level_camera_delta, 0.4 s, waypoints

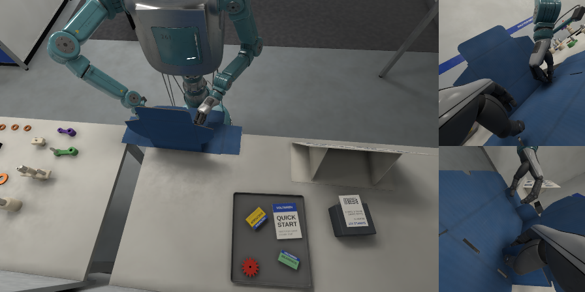R -319 952 525, -7 94 -32, 95 -3 -30, 0, tips 19 46 121, 21 59 125, 5 55 123. L -134 920 573, -32 84 -43, 37 53 76, 31, tips 15 -24 124, 21 -70 125, 4 -69 125. Base. Camera 1791, -4 90 44, 100 5 0

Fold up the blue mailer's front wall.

R494517500502500502501t498513494i499483493m500497499 L493500540489508505514t500508500i500492500m500492500 B500500500
